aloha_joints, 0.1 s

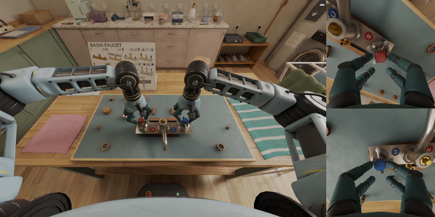R joints 81 38 -78 112 -94 98 166, 417 -103 118, -1 0 -100, 6 100 0, 32, tips 18 -24 131, 19 23 131, -19 21 130, -19 -20 130. L joints 101 40 -100 113 -83 85 -166, 415 110 118, 0 1 -100, -51 86 1, 32, tips 18 24 131, 19 -24 131, -19 -21 130, -19 21 130. Torso joints 700. Base. Head 0 51. Camera 130 0 534, 63 0 -78, 0 -100 0
[1.761, 0.691, -1.740, 1.979, -1.456, 1.475, -2.904, 0.29, 0.018, 0.024, 0.131, 0.019, -0.024, 0.131, -0.019, -0.021, 0.130, -0.019, 0.021, 0.130, 1.408, 0.664, -1.361, 1.960, -1.644, 1.719, 2.903, 0.28, 0.018, -0.024, 0.131, 0.019, 0.023, 0.131, -0.019, 0.021, 0.130, -0.019, -0.020, 0.130, 0.700, 0.000, 0.000, 0.000, -0.004, 0.892]

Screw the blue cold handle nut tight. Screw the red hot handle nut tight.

[1.770, 0.717, -1.747, 2.009, -1.452, 1.471, -2.510, 0.28, 0.018, 0.024, 0.131, 0.019, -0.024, 0.131, -0.019, -0.022, 0.131, -0.019, 0.023, 0.131, 1.417, 0.641, -1.370, 1.953, -1.640, 1.719, 2.506, 0.28, 0.018, -0.024, 0.131, 0.019, 0.024, 0.131, -0.019, 0.023, 0.131, -0.019, -0.023, 0.131, 0.700, 0.000, 0.000, 0.000, -0.005, 0.892]
